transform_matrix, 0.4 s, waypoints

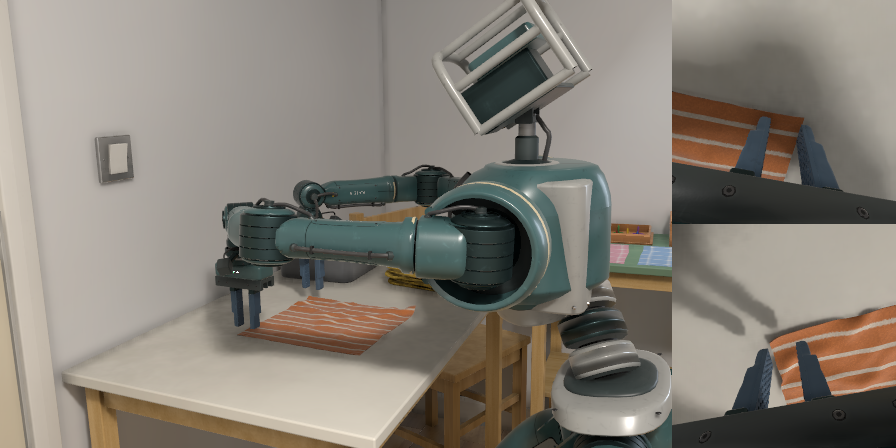R 542 -184 822, 0 -1 -100, -100 6 0, 26. L 558 66 810, 0 1 -100, 100 -5 0, 29. Base. Camera -169 1098 1237, 44 -88 -19, -90 -44 -4
right matrix: -0.061 -0.998 0.003 0.542 -0.998 0.061 -0.005 -0.184 0.005 -0.003 -1.000 0.822; gripper: 0.026
left matrix: 0.053 0.999 -0.004 0.558 0.999 -0.053 0.012 0.066 0.011 -0.005 -1.000 0.810; gripper: 0.029
base: 0.000 0.000 0.000

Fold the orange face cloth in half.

right matrix: -0.061 -0.998 0.004 0.541 -0.998 0.061 -0.005 -0.180 0.005 -0.004 -1.000 0.798
left matrix: 0.052 0.999 -0.003 0.559 0.999 -0.052 0.012 0.062 0.011 -0.004 -1.000 0.794
